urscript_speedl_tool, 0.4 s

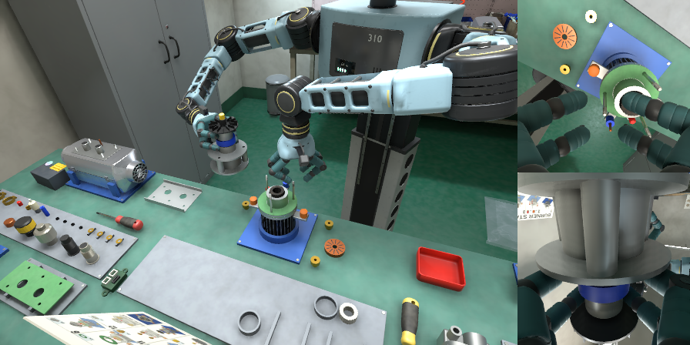R -123 408 687, 58 0 -81, 81 0 58, 41, tips 18 -29 130, 19 29 130, -19 25 130, -19 -25 130. L 59 474 575, 1 100 0, -100 1 -10, 28, tips 19 23 110, 19 -22 112, -19 -20 110, -19 22 112. Base. Camera 693, -5 61 79, 100 8 0

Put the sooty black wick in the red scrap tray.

speedl(in_tool([0.000, 0.000, -0.001, 0.00, 0.00, 0.00]), a=5) # right
rq_move(196) # right
set_thumb([0.000, 0.000, 0.000]) # right
set_index([0.000, 0.000, 0.000]) # right
set_middle([0.000, 0.000, 0.000]) # right
set_ring([0.000, 0.000, 0.000]) # right
speedl(in_tool([-0.045, 0.063, 0.038, 0.00, 0.00, 0.00]), a=5) # left
rq_move(175) # left
set_thumb([0.000, 0.002, 0.000]) # left
set_index([0.000, 0.000, -0.002]) # left
set_middle([0.000, 0.000, -0.001]) # left
set_ring([0.000, -0.002, -0.002]) # left
set_base([0.000, 0.000, 0.000])
